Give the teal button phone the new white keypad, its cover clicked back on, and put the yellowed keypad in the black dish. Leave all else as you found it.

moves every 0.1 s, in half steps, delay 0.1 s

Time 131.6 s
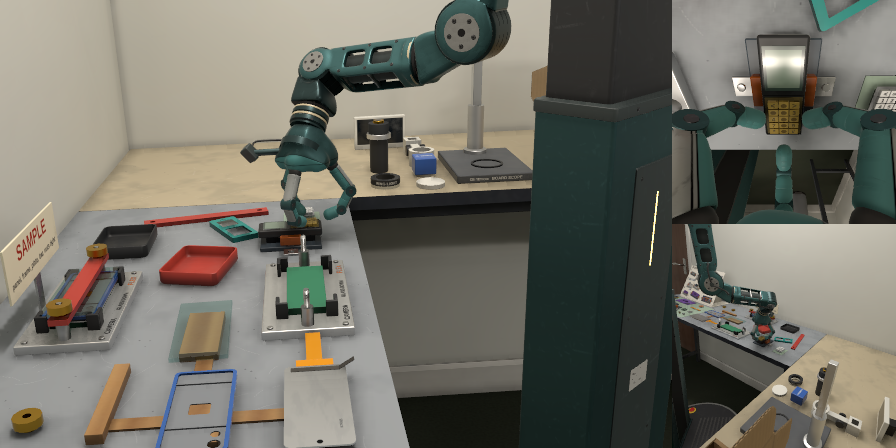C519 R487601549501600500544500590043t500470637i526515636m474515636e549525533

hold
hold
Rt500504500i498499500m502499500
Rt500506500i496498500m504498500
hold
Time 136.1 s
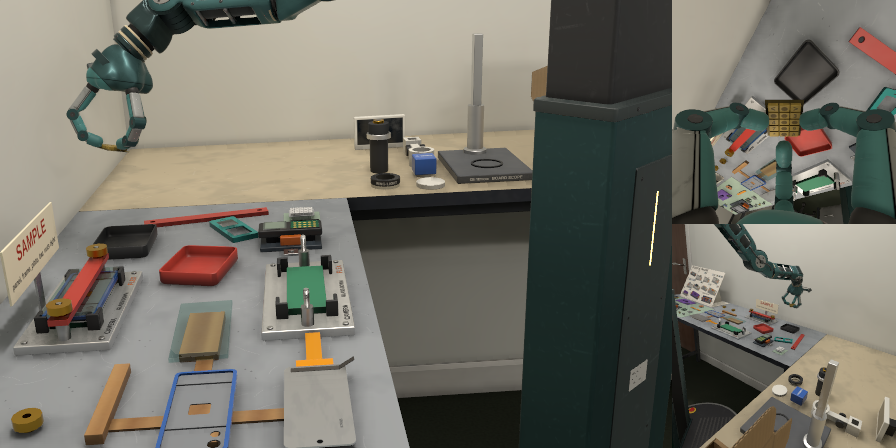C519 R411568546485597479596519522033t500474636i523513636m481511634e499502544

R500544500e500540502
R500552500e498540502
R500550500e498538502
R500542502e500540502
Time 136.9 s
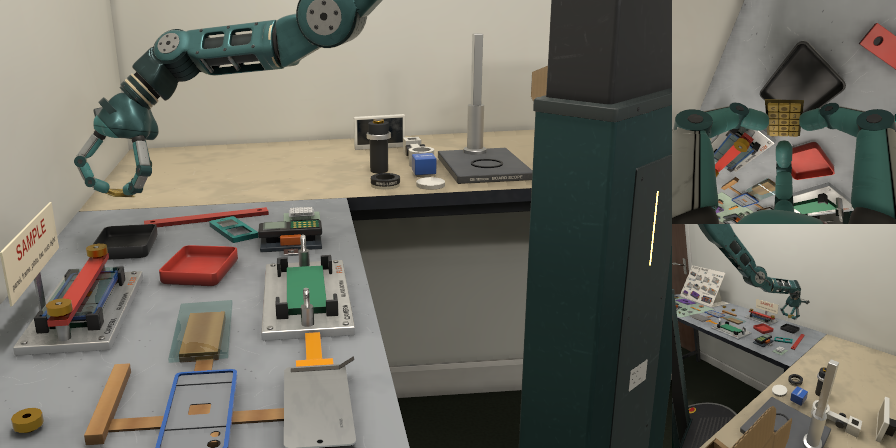C519 R411587546485597479596519522033t500474637i523513636m481511634e499518545

R500540500i496496498e500542500
R500540500i496496498e500542500
R500538500i496496498e500542500
R500530500i496496498e502544500
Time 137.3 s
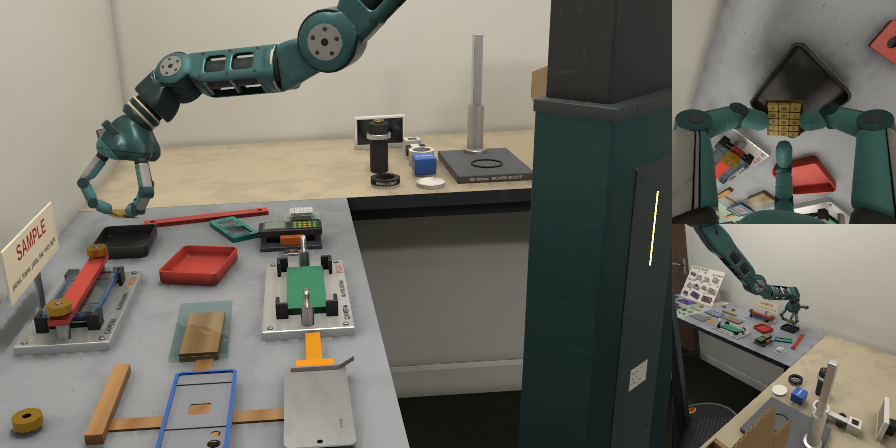C519 R411596546485597479596519522033t500474637i523513636m481511634e499527545

R500518500i496496498e504534500
Ri496496498
Ri496496497
R502502500i496496497
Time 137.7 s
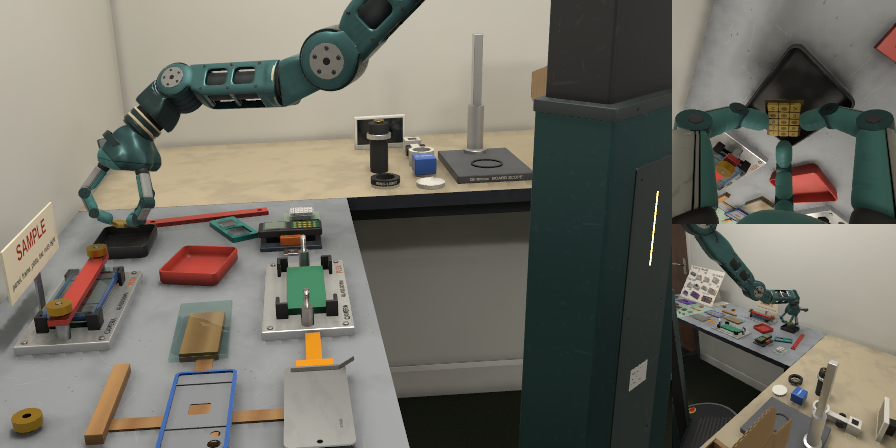C519 R411599546485597479596520522033t500474637i523513636m481511634e499534544

Ri496496497
Ri497496498
R500504498i497496498
R502510494i497496498
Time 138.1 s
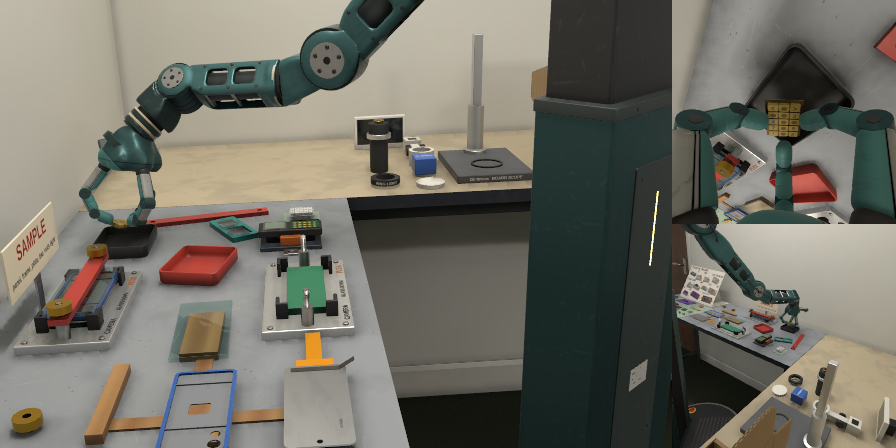C519 R411599546485597479596520522033t500473637i523513636m481511634e499534544

R501518492i497496498
R503528492498500500500i497496498
R502528494i497496498
R502522498i497496498
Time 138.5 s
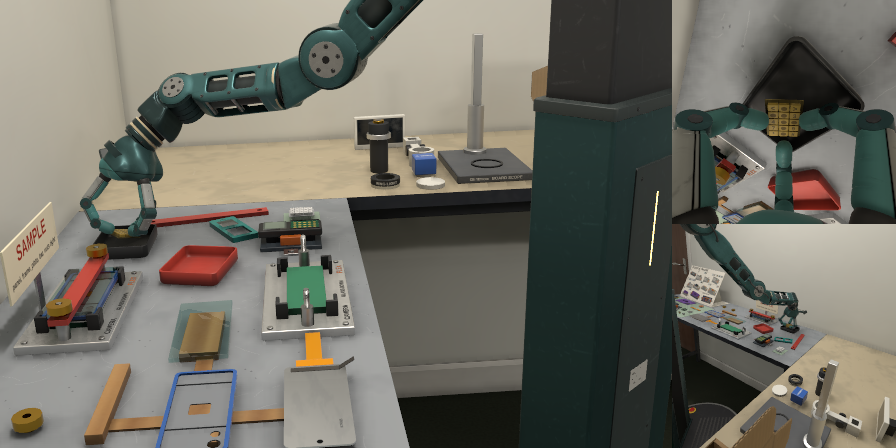C519 R412603544485597479596520521033t500473637i523513636m481511634e499534544

R500514500i497496498
Rt500504498i497496498
R500502500i497496498
Ri497496498
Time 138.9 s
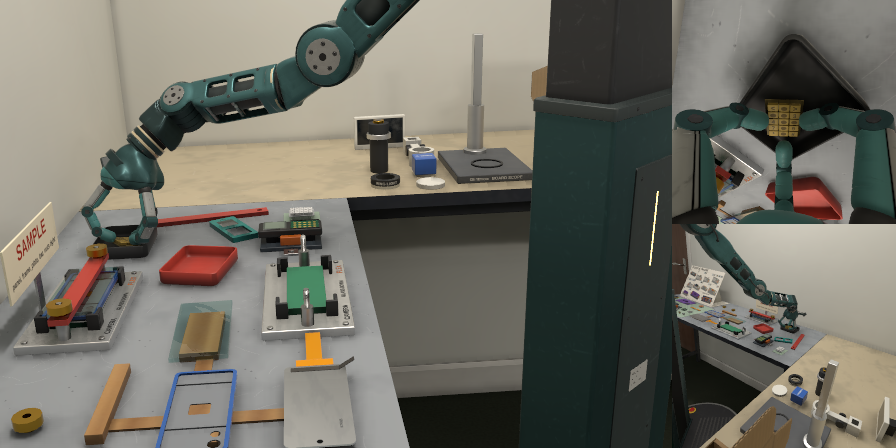C519 R412606544485597479596520521033t500474637i523513636m481511634e498532544

Ri497495498
Ri497495498
Ri497495498
Rt500502499i498497499
Rt500501500i500499500
Rt500499500i501500500m499500500
Rt500498500i502501500m498501500
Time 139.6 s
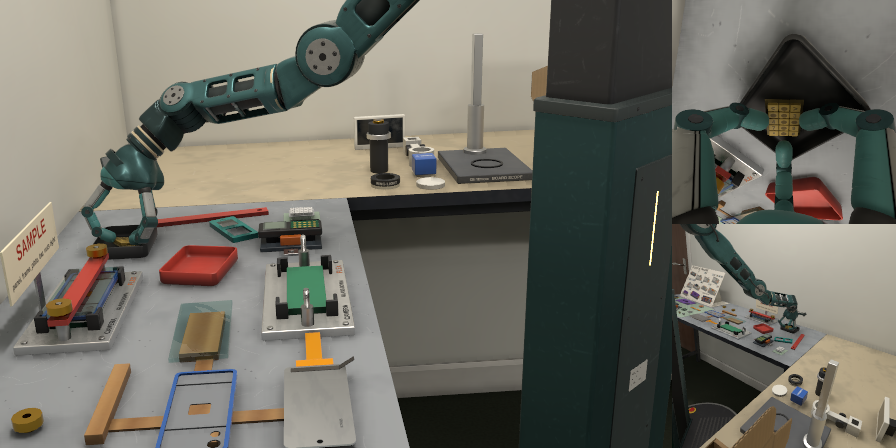C519 R412606544485596479596520521033t500474637i523513636m481511634e498532544

Rt500497500i502501500m497502500
Rt500496500i503502500m495503501
Rt500498500i502501500
Rm496502502
